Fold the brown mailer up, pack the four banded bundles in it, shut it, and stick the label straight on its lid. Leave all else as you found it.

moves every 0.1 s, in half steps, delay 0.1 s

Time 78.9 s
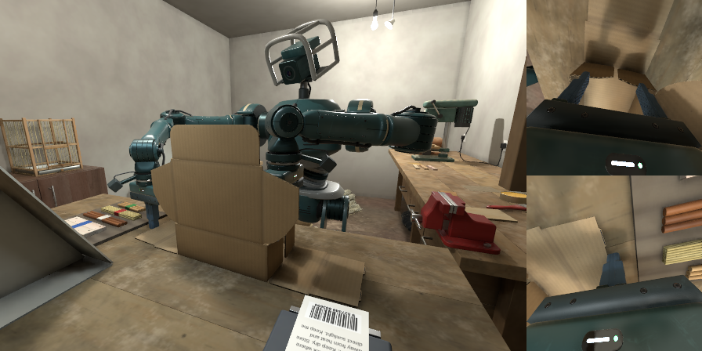C513 R422575408499600500411499545000e415504481 L510558366500600500455501411084e581509386

R511492493
R513484494
R514474492
R517470491
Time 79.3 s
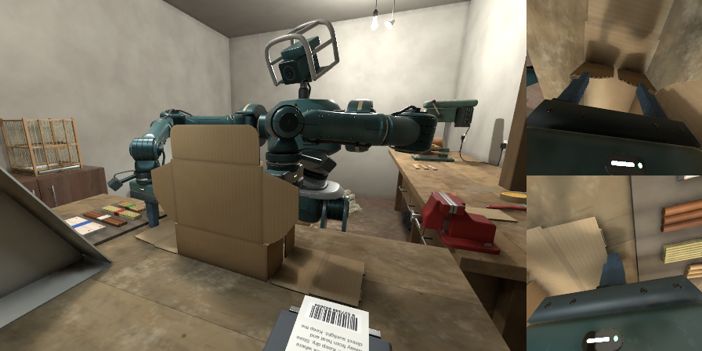C513 R423573408499600500411499545000e415503481 L510558366501600500455500411084e581509386

R519466488
R523464486
R529460482
R535464481499500497514e510476487
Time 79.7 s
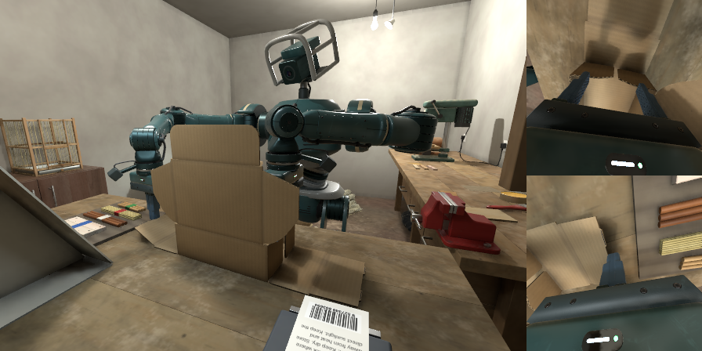C513 R425565407499600500410499545000e415500480 L510558366500600500455500411084e581509386

R531482484496500491511
R523508488493500484523
R516528493492500481500
R513532494491500483524
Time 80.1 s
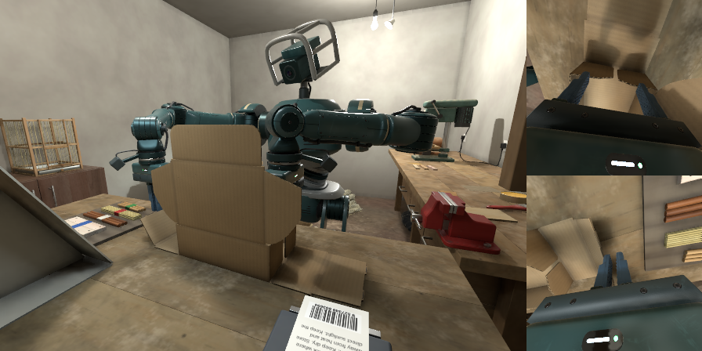C513 R429562405506600497411506544015e415500480 L510558366501600500455500411084e581509386

R509526493493500489500
R508526495495500492517
R508530495499500495500
R505536499
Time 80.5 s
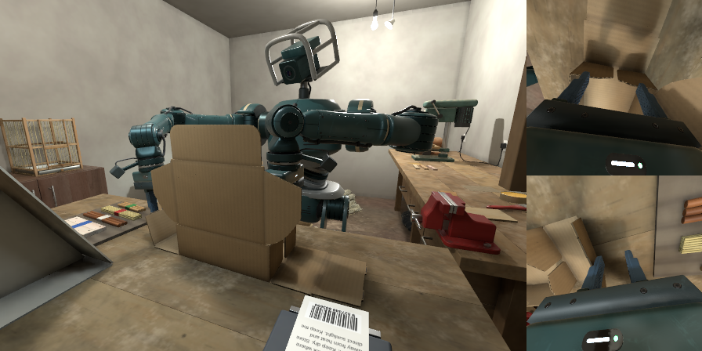C513 R431565404514599492412516544045e414503482 L510558366500600500455500411084e581509386

R503534499
hold
hold
R515514490505500503500
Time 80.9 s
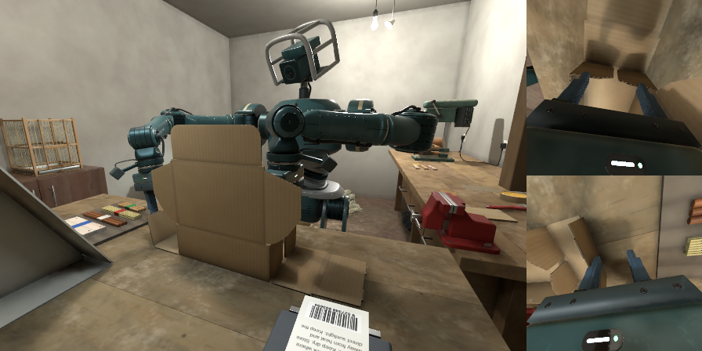C513 R431565404516598490412519544045e414503483 L510558366500600500455500411084e581509386

R532494482504498500505
R540476475503498499500
R548460470500498496514
R544458473497500493500
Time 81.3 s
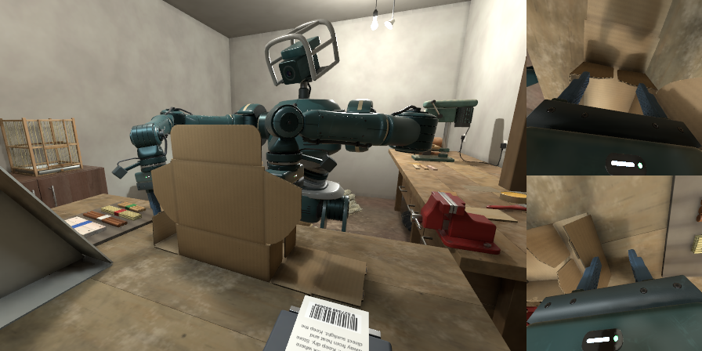C513 R437562401517598491412519543054e416502479 L510558366500600500455500411084e581509386

R544466473495502490516
R549478473494502487500
R551488473493500484507
R554500472494500487500
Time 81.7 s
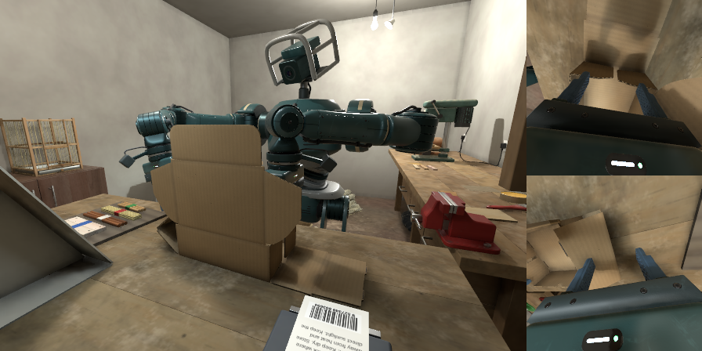C513 R447555396525596488414527542076e418501476 L510558366500600500455500411084e581509385

R555508470496500491493
R559510468e522496467
R555510470501500503483e528490461
R547506472505500510500
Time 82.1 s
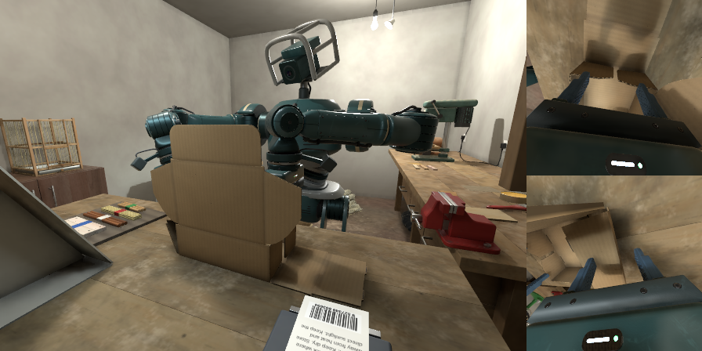C513 R459556390530594485415533541064e422501469 L510558366500600500455500411084e581509385

R537504478510500518490
R520508486513500524500
R505514496515500530491
R493520500515500530500
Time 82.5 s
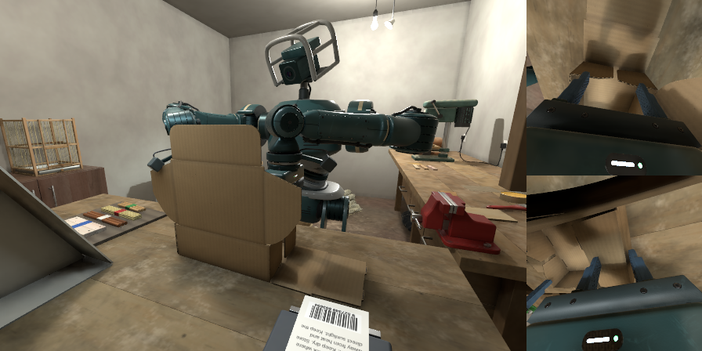C513 R465557387516598493412518543047e430497460 L510558366500600500455500411084e581509385

R495526501512500526485
R492534502509498517500
R492536502501498505487
R493536496490500505500
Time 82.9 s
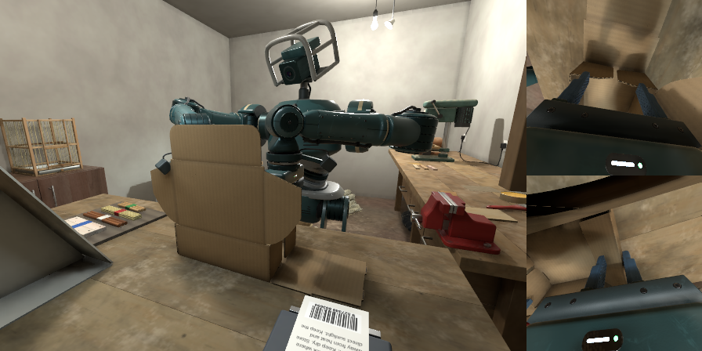C513 R462560388499600500410499544025e434497457 L510558366500600500455500411084e581509385

R495530492479500508490
R492524490473500514490
R491526488471500513490
R490530485471500513500
